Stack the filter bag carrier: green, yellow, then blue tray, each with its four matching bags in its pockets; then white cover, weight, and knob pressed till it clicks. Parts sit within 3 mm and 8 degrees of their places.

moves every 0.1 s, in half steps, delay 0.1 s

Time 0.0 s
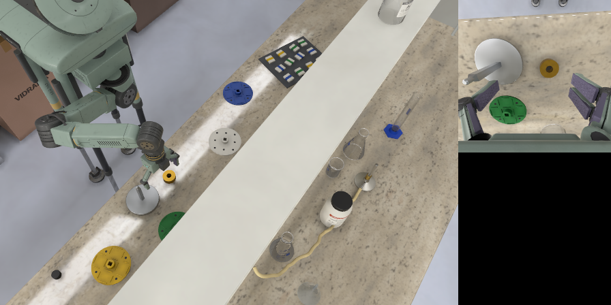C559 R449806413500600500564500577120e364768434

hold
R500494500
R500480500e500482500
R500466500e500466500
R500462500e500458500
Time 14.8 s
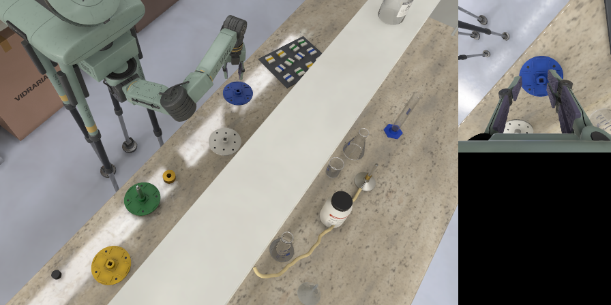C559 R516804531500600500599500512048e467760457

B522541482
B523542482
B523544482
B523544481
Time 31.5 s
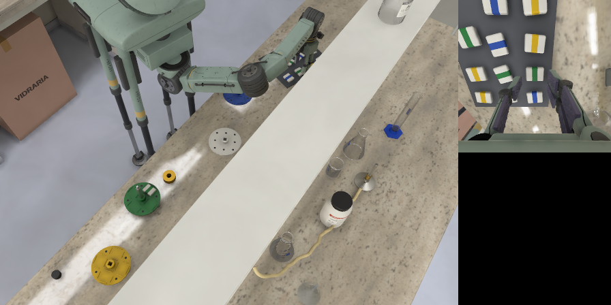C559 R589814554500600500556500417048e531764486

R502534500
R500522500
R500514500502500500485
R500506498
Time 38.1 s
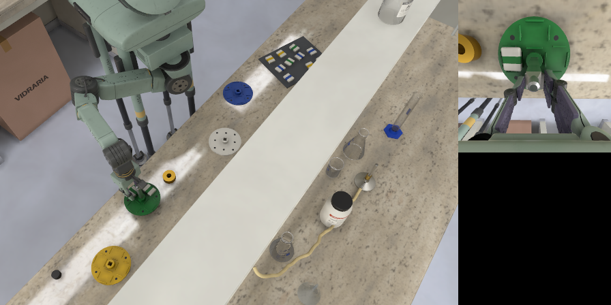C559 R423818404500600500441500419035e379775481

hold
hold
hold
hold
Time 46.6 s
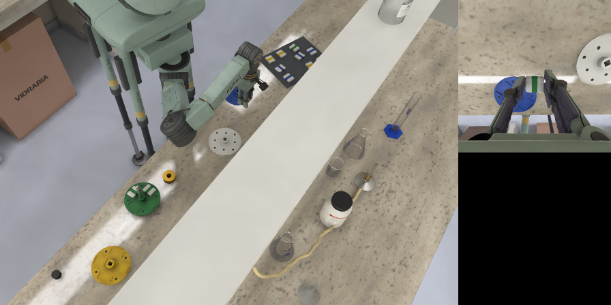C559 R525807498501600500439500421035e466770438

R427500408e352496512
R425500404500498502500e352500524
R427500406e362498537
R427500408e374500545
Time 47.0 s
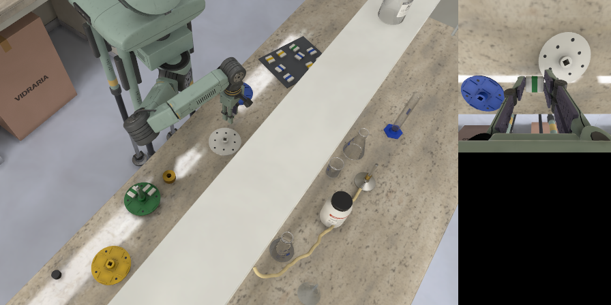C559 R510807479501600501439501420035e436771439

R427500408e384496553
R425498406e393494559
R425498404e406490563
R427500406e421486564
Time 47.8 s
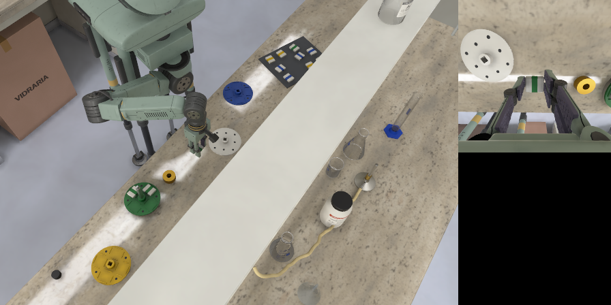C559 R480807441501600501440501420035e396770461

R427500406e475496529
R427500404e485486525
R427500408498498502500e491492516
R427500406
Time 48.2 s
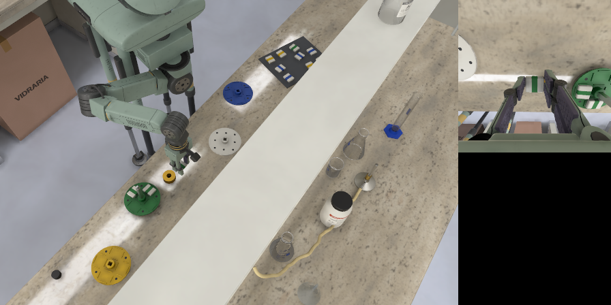C559 R465807422501600501440501420035e391770467

R427502406
R429504406
R432506409e508498490
R442510421e511484494
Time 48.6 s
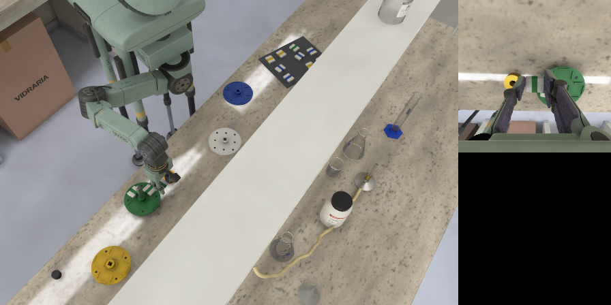C559 R450808403500600501441501419035e390772466

R456510439e511488494
R472510461e507498495
R488510478
R498508490
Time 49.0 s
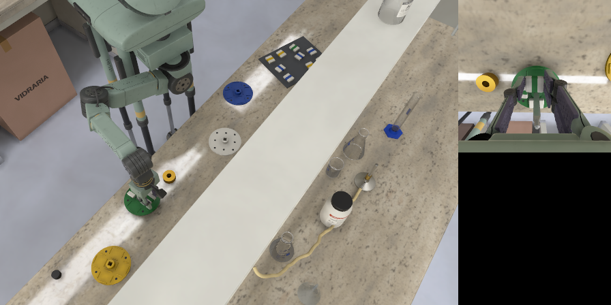C559 R441810392500600501441500419035e392770465

hold
hold
hold
R500516500500502500500
R498532498
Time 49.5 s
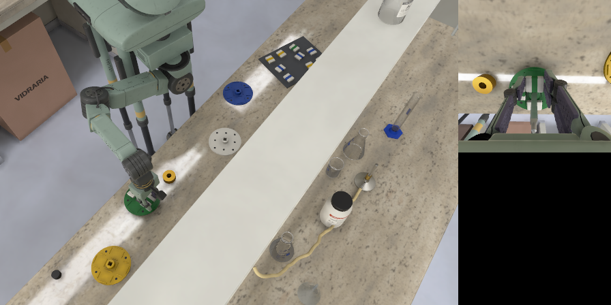C559 R441811391500600500441500419035e393771465

R498536498500502500500
R500526500
R500518502
R500512500500500500513
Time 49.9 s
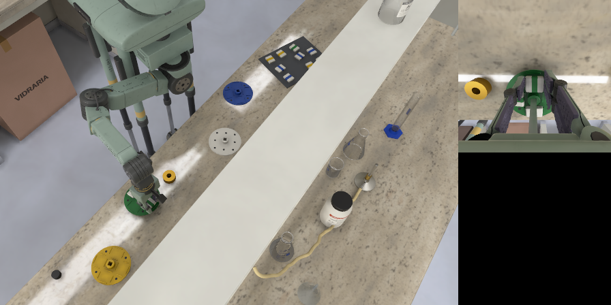C559 R441816391500600500440500420035e391773465

hold
hold
R500500500
hold
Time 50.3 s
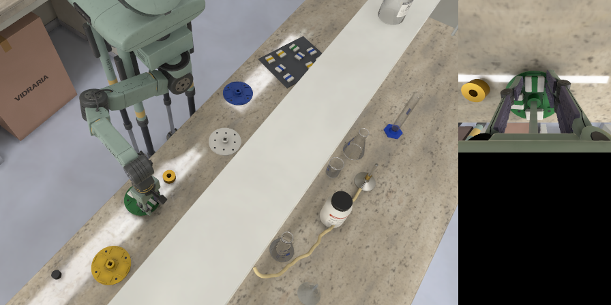C559 R441818391500600500440500420048e391774465

hold
hold
hold
R502488502
R505474507
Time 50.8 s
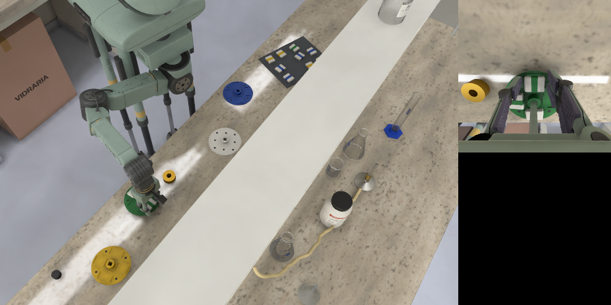C559 R441818391500600500440500420048e391774465

R519468523
R535470544
R551476566500498500500
R563480582500494500500
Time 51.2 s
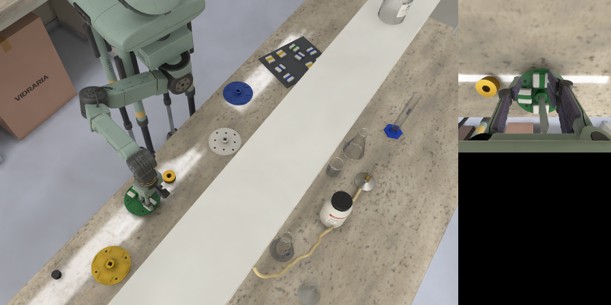C559 R444813396500600500440500420048e391771466

R569486593500490498500
R569492597502486498500
R569498597502482500500
R571500594502478500500
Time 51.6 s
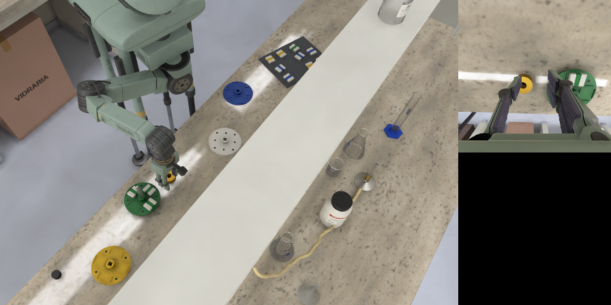C559 R458809414500600499445499416048e389768470

R571500594502478500500
R569500597502476500500
R572500598502476500500
R571500596502476498500
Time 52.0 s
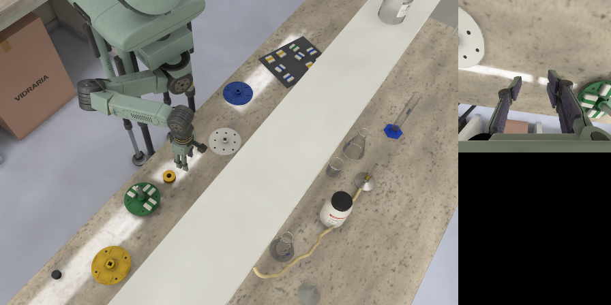C559 R474809436499600499461499408048e392764469

R572500598502476498500
R569500595502476500500e544506451
R571500594502476500500e556506442
R573502596504476499500
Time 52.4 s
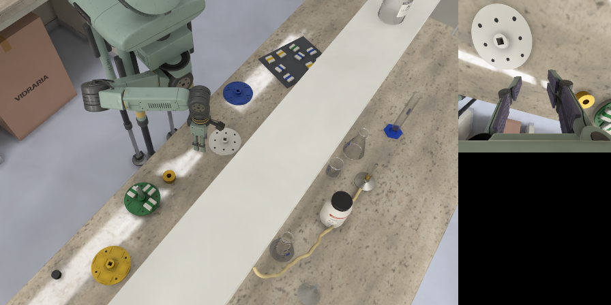C559 R486809453499600499474498403048e398762464

R569500597502478500500e577488446
R572500598502476498500e593494441
R572500598502476498500e608502437
R571500594502476500500e621502442
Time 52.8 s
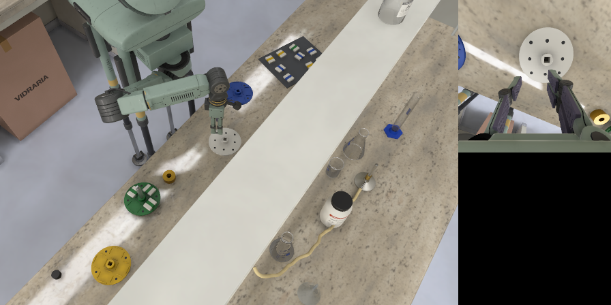C559 R501809473500600499491499400048e414761452

R572500598502476500500e640508445
R571500596502478500500e650512455
R569500595502478500500e652506473
R571500596502476500500e657504488
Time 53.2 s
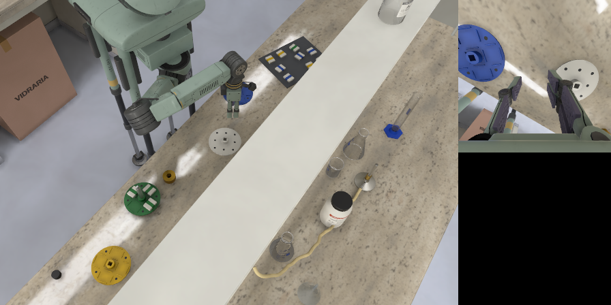C559 R515810493500600499507499400048e441761442

R571500596502476498500e654502505
R572500598502476498500e658510518
R571500596502476498500e651512532
R571500596502476500500e635500547
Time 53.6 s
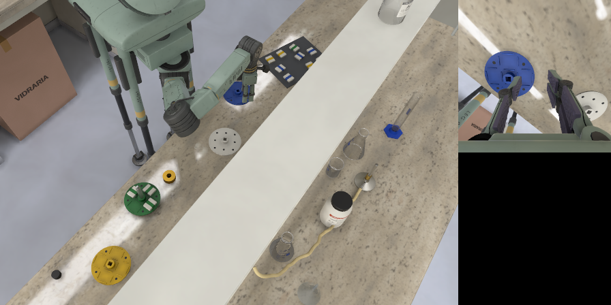C559 R529809512500600499524500403048e474762442

R571500596502476500500e623492560
R569500597500478498500e624512564
R571500596500476498500e619520571
R571502594502476498500e602512576
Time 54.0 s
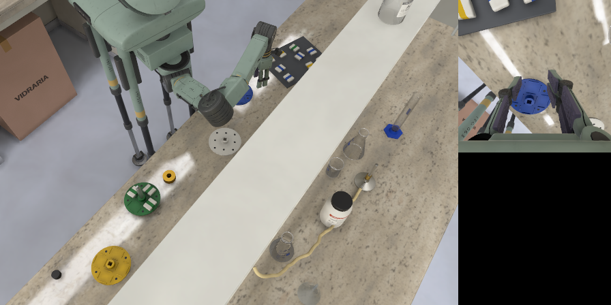C559 R543809532499600499540500408048e501762454

R571500594502478498500
R571500594502478498500
R571500594502476498500
R571500594502478498500
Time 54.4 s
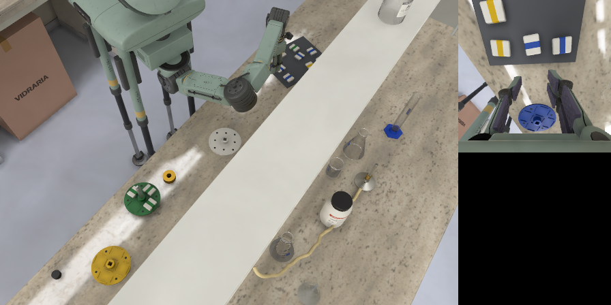C559 R557810552499600499554500416048e521763471

R571500594502480498500
R571502592500484498500
R573504596500486498500
R570506590502490498500
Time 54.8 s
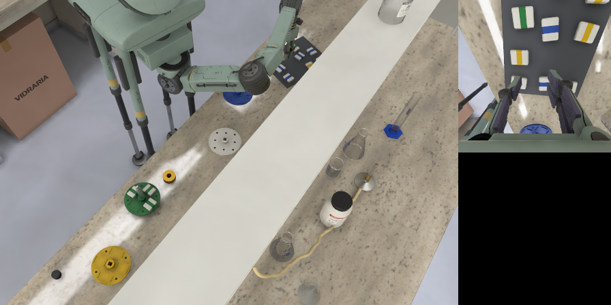C559 R571810572499600499566500425048e533764492

R562510578502494498500
R550512560
R533512536
R520510519
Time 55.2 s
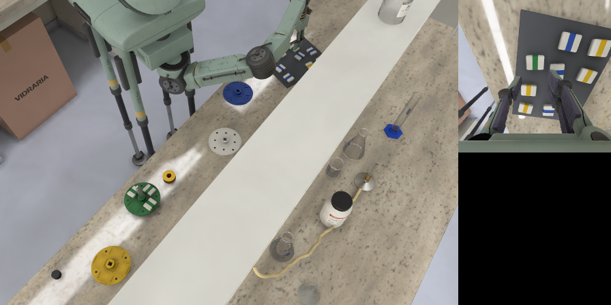C559 R583811588499600499569500428048e539767512

R509506504
R506504499
hold
hold
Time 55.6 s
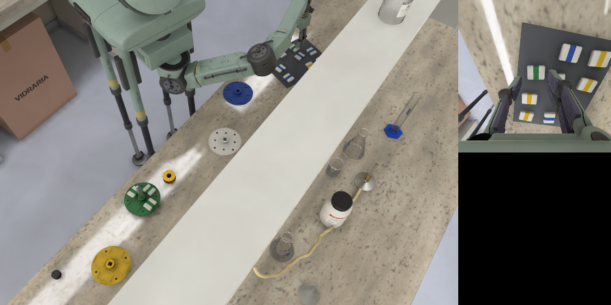C559 R586813591500600500569500428048e540768515

R500500500
hold
R500504500
R500520498500498500500
R500538498
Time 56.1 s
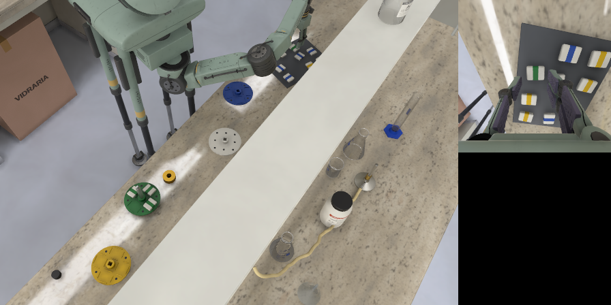C559 R586814591500600500569500428048e540768515

R498542498
R498532500
R500518500
R500508500500500500485
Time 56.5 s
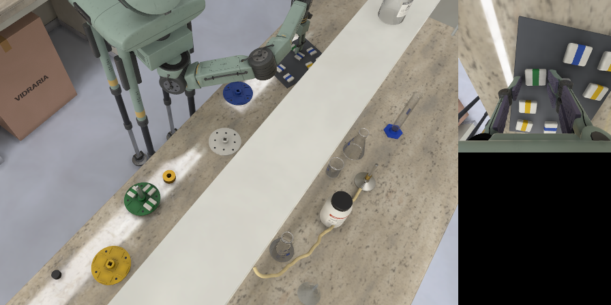C559 R585821591500600500570500429048e541771513

hold
R500502500
hold
hold
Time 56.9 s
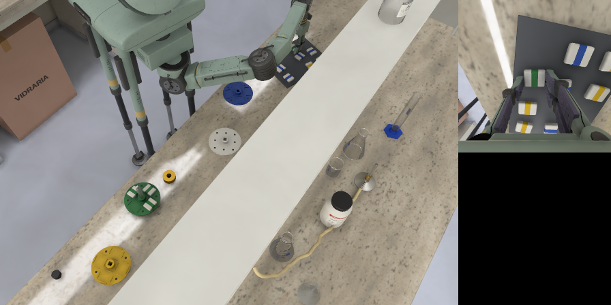C559 R586821590500600500570500429038e541771513

hold
hold
R500488500
R500470500
R497448496
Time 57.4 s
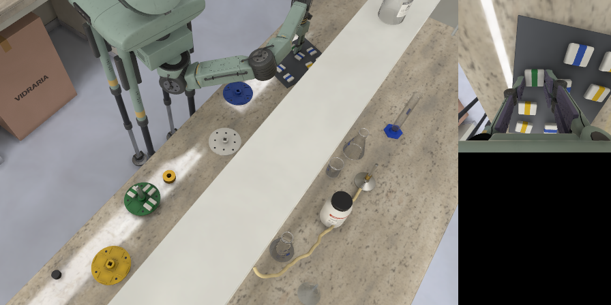C559 R586821590500600500570500429035e541771513

R492438491
R486436480
R480444469
R472450459
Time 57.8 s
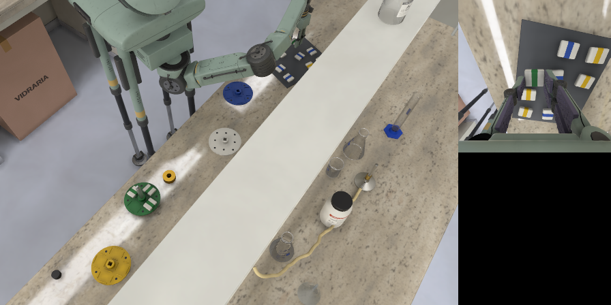C559 R584809589500600500570500429035e539766512

R464458448500498500500
R455466435e476486429
R449474426
R443480415
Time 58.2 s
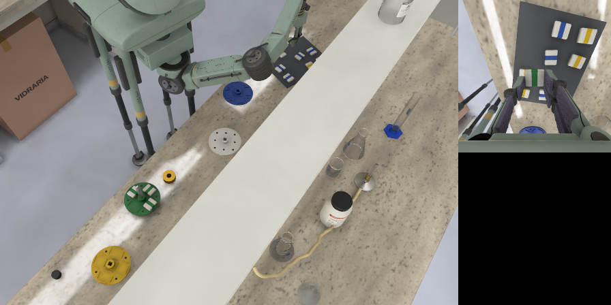C559 R577800578501600500571499429035e535761501

R438486410500498502500
R435494405
R433498403498498502500
R433500403498498502500
